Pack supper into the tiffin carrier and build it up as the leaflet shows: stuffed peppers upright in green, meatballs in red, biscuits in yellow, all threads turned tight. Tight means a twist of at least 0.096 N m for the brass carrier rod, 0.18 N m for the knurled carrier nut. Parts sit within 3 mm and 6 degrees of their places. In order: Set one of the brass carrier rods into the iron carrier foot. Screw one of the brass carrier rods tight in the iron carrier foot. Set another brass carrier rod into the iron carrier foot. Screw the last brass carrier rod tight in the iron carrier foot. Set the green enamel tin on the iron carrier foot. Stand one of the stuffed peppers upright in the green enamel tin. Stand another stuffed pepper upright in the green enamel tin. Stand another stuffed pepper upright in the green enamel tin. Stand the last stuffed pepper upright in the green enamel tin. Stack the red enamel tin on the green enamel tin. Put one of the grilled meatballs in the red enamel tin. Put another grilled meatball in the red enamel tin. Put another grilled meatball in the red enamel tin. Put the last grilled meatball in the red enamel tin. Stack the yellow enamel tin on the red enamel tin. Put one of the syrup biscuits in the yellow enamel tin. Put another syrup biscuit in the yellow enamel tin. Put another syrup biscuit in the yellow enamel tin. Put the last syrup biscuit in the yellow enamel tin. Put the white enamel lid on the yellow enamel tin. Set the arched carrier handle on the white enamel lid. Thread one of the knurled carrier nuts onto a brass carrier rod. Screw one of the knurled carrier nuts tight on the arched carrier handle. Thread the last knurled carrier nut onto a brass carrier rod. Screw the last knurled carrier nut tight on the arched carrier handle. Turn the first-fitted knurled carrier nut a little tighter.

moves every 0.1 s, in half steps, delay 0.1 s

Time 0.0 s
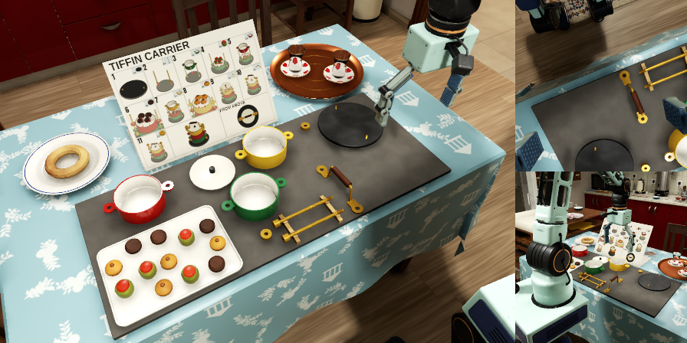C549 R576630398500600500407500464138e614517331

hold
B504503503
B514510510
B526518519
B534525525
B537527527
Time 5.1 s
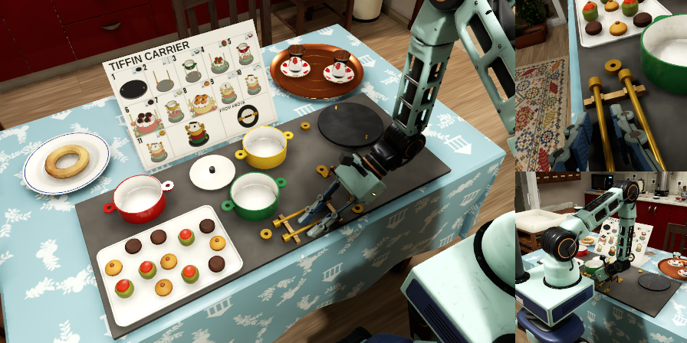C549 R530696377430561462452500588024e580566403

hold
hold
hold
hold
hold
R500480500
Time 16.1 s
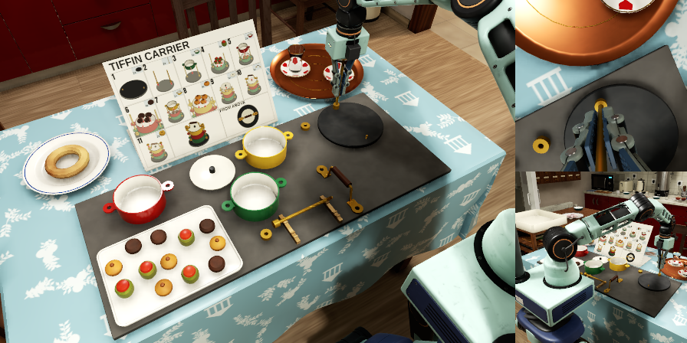C549 R557681483500600500596500528007e597580411

R498500500500590500500
R498500500500610500500
R498500500500610500500
R500500500500610500500
R500500500500610500500
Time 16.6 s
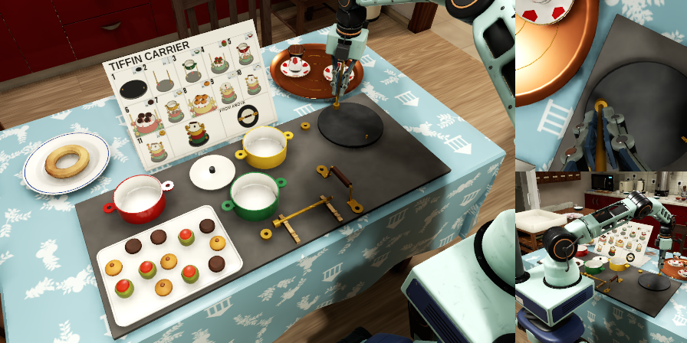C549 R557681483500600500588500452007e594578410

R500500500500610500500
R500500500500612500500
R500500500500610500500
R500500500498612500500
R500500500498610500500e484502497
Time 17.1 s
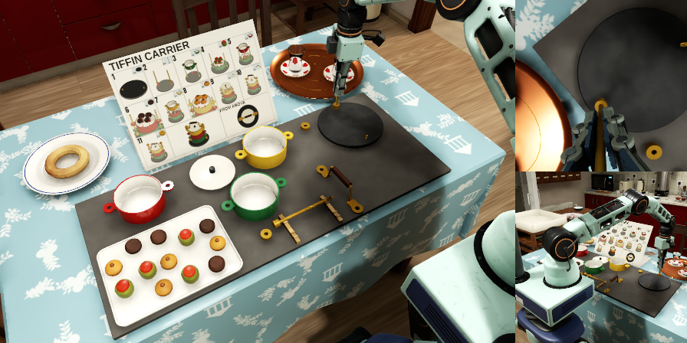C549 R557681483499600500501500400007e588576409

R500500500500610498500
R500500500500612498500
R500500500500612500500
R500500500500610500500
R500500500500612500500
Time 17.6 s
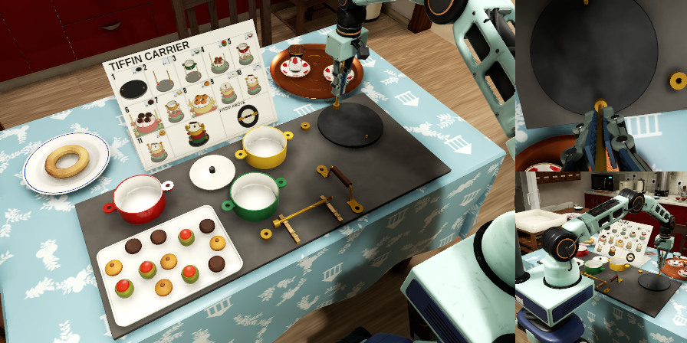C549 R557682483500600500413500450007e583575407

R500500500500612500500
R500500500500612500500
R500500502500610500500
R500500502500610500500
R500500502500610500500
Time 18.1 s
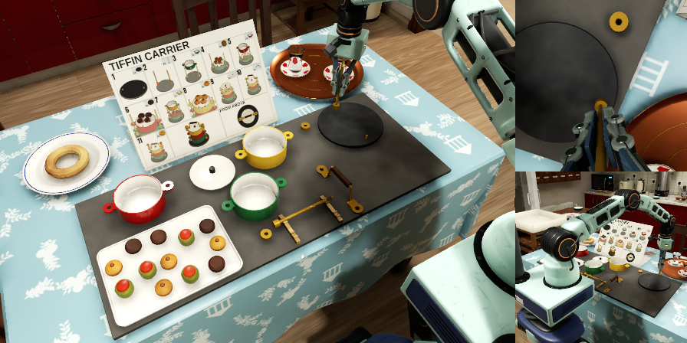C549 R557682483500600499410500543007e577575406

R500500502500610500500
R500500502500610500500
R500500502500610498500
R499500504500612498500
R499500504502610498500
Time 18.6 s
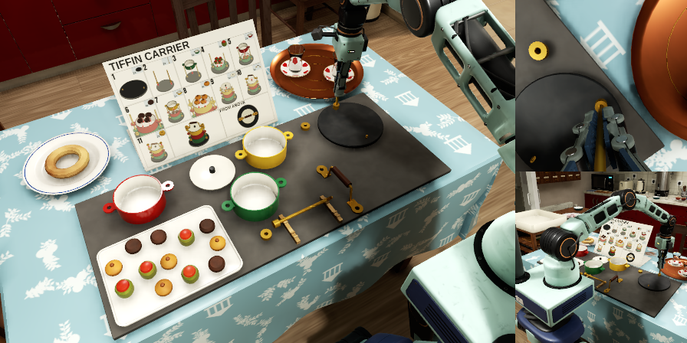C549 R557682483500600499504501600007e572577404

R499500504502612500500
R499500504502612500500
R499500504500610500500
R499500504500604498510
R499500506500564498500
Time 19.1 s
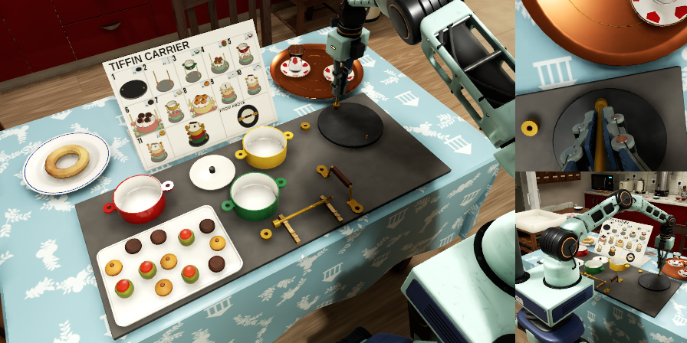C549 R557682483499600499589501545007e567578403

R499500504502520500500
hold
hold
R500500500
hold
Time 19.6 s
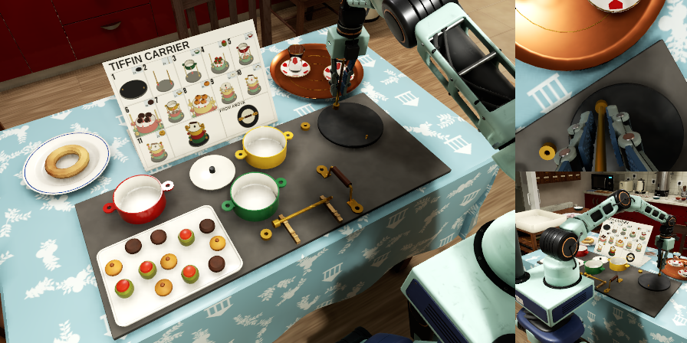C549 R557682484499600500598501518017e566579402

hold
R500500500500454498500
R500500500500406498500
R500500500500390500500
R502500500500388500500
R500500500500390500500
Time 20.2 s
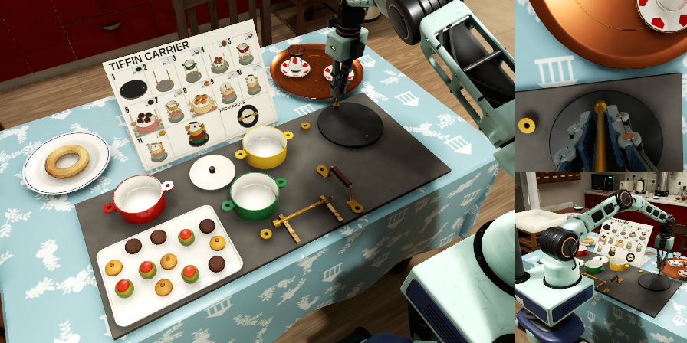C549 R557682483500600500580500560017e568578403

R500500500500388500500
R500500500500390500500
R500500500500390500500
R500500500500390500500
R500500498500388498500
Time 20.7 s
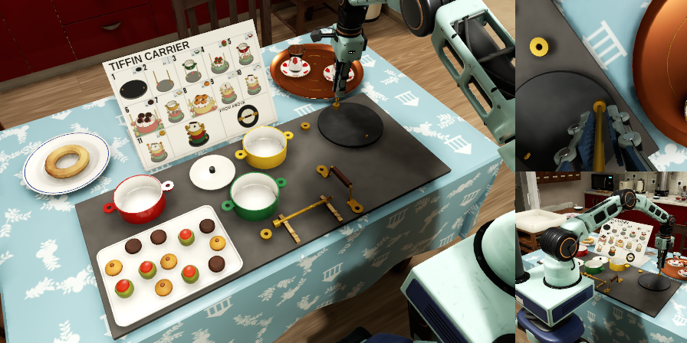C549 R557682484500600500477500597017e573576405

R500500498498388498500
R500500500498390500500
R500500500498390500500
R500498500500388500500
R498500500500390500500
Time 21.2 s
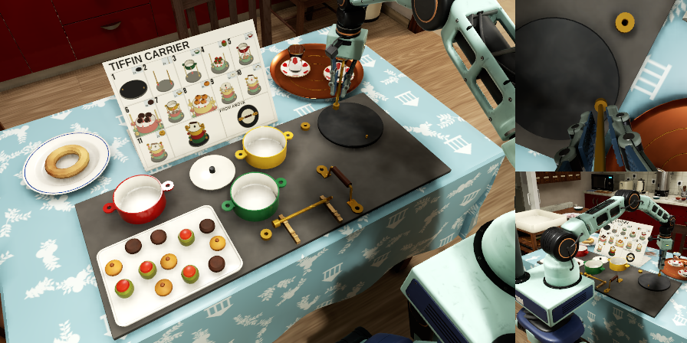C549 R557682483501600500407501537017e578575406

R502502500500388500500
R500502498498390500500
R500500498498388500500
R500500500500390500500
R500500500500390500500
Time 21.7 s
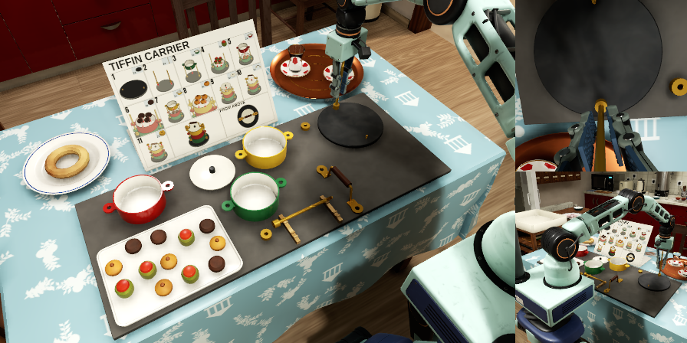C549 R557682483501600500431500428017e584575408

R500500500498390500500
R498500498498388500500
R500500500500388500500
R500500500500388500500
R500502500500390500500
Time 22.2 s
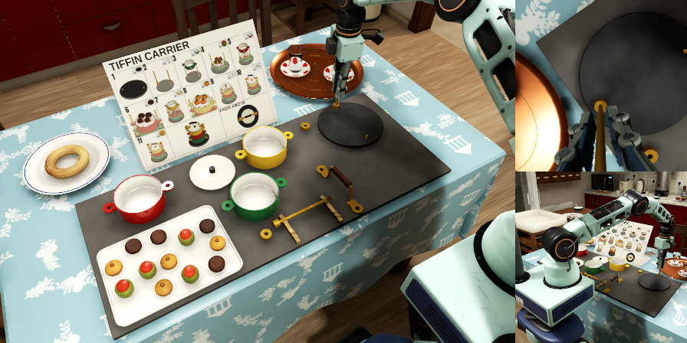C549 R557682483500600499519499402017e589577409

R498500500500390500500e525508506
R500500498500390500500
R500500498498388500500
R500500500498388500500
R500500500500396500500
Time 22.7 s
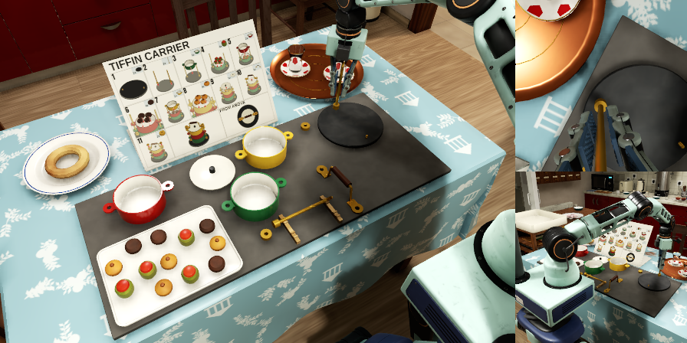C549 R557682483500600500598499478017e595579411

R500500500500438500500
R500500500500478500500
hold
hold
R500498500500500500483
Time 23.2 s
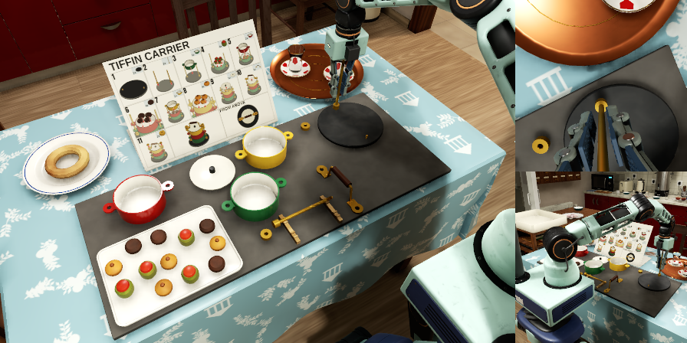C549 R557682483501600500596500529017e597580411

R500498500500508500500
R500500500500548502500
R500500500502590502500
R500500500500608500500
R500500500500610500500
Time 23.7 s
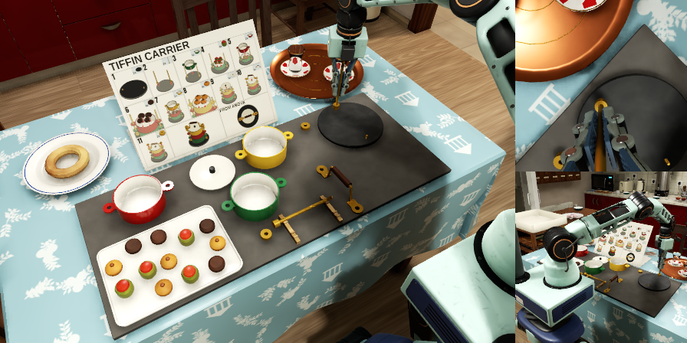C549 R557682483500600500598500483007e596579411

R500500500500612500500
R500500500500610500500
R502500500500612500500
R502500500500612500500
R502500500500610500500
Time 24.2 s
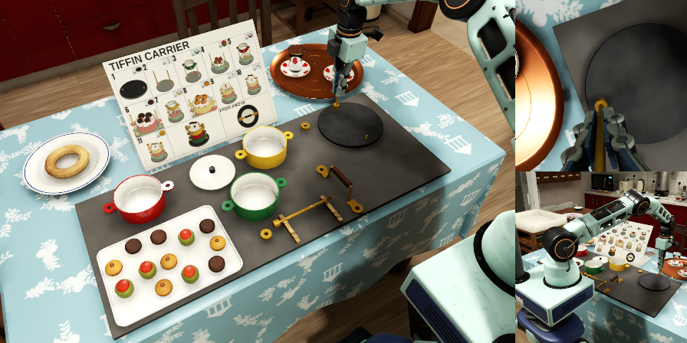C549 R557682483499600500533500406007e591576409

R502500500500612498500
R502500500498612498500
R502500500500612500500
R502500498500610500500
R502500498500610500500
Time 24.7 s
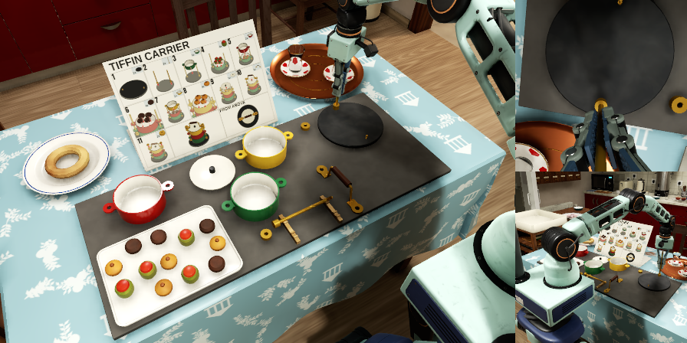C549 R557682483500600500433500425007e585575408

R502500498500612500500e484498497
R502500498500614500500
R502500498500612500500
R500500498498612500500
R500500498498612500500
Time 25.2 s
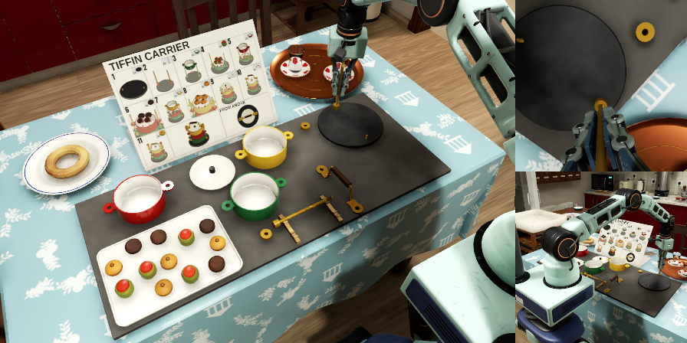C549 R557682483500600500401500511007e580574406

R500500498500612500500
R500500500500612500500
R500500500500610500500
R500500500500610500500
R500500500500610500500
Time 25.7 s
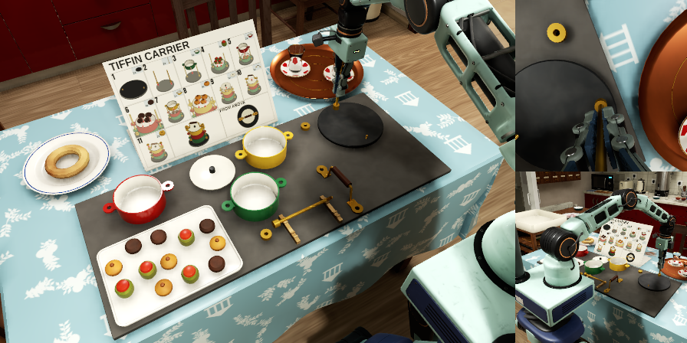C549 R557682483499600500472500596007e574575405

R500500500500612500500
R500500500500612498500
R500500502500612498500
R500500502500612500500
R500500502502612500500
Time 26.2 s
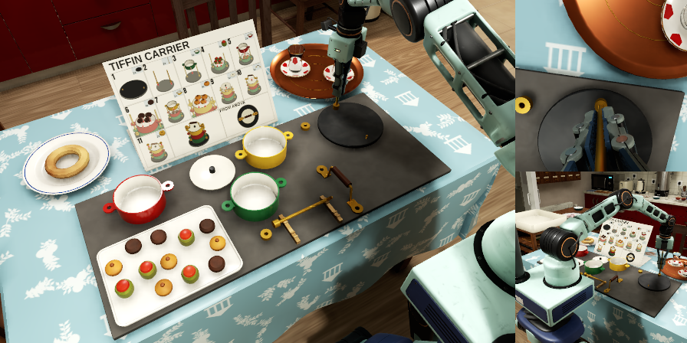C549 R557682483500600499571501571007e568577403

R500500502500602500510
R500500502500566500500
R502500500500524498500
R500500500
hold
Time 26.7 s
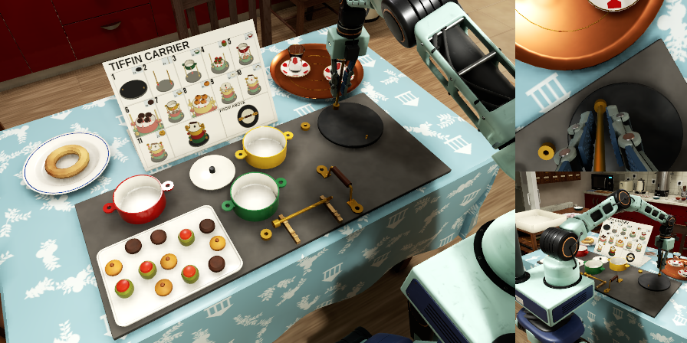C549 R557682483500600500598500518017e565579402

hold
hold
R500500500500452500500
R500500500500406500500
R500500500500390500500
R500500498500388500500
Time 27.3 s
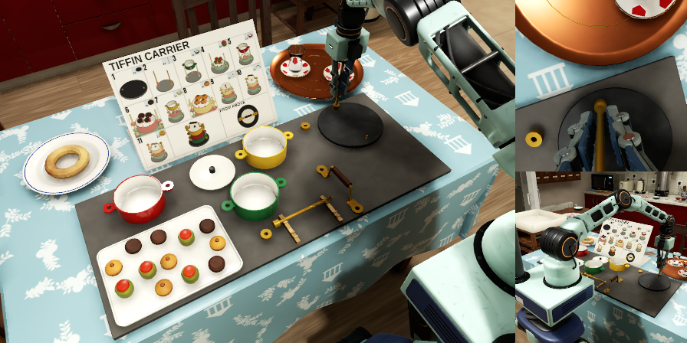C549 R557682483500600500586500550017e567578403

R500500500500388500500
R500500500500388500500
R500500500500388500500
R500500500500388500500
R500500500500388500500
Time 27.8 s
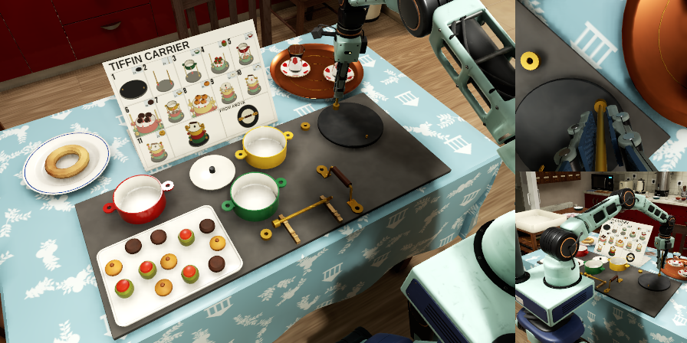C549 R557682483500600500508500600017e572576404

R500500500500392500500
R500500500500390500500
R500500500500390498500
R500500500500388498500
R500500498500390500500
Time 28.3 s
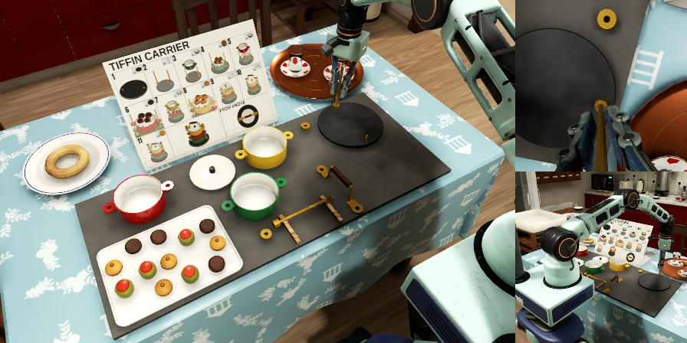C549 R557682483500600500411500546017e577575406

R500500498498390500500
R500500500500388500500
R500500500500388500500
R500500500500390498500
R500500500500388498500
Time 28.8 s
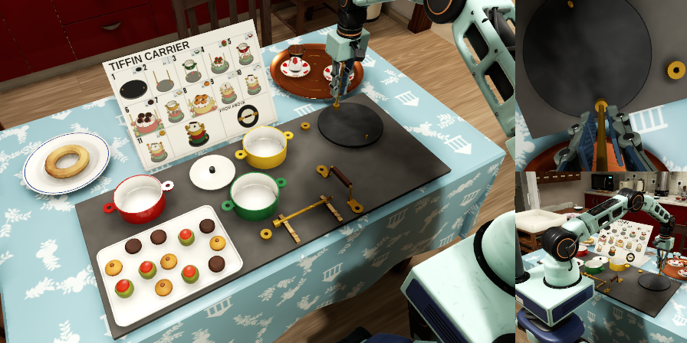C549 R557682483500600500417500445017e583574407

R498502500500388500500
R500502500500390500500
R500500500500390500500
R500498500500388498500
R500500500500388498500
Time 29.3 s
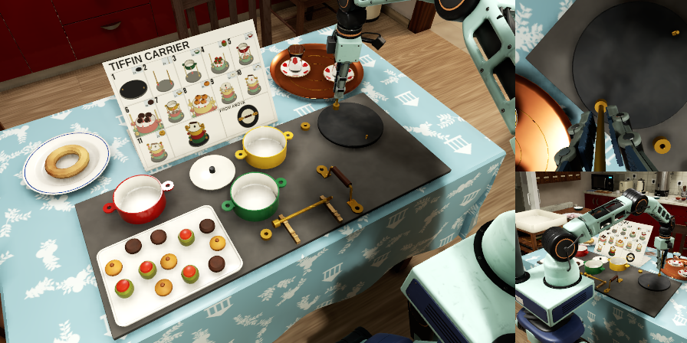C549 R557682483500600500507500400017e589576409

R500502498500388500500
R500500500500388500500
R500500500500390500500
R498500500500388500500
R500500500500388498500
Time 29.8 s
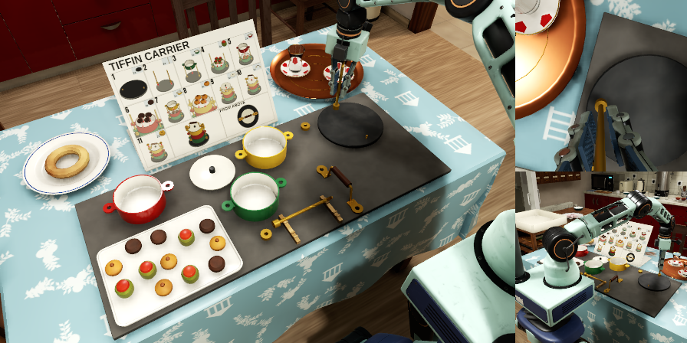C549 R557682483500600500591500458017e594578410

R500500500500396498500
R500500500500436500500e517510505
hold
hold
hold
